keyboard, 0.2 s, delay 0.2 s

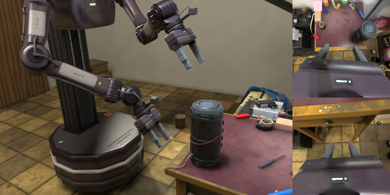R 34 503 821, 54 78 -33, -52 -1 -86, 48. L 154 210 838, 44 82 -36, -64 0 -77, 78. Camera 571, -2 37 93, 100 6 0

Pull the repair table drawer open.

R> d28 f4 w2 k2 q1 l4 L> r5 s5 l1
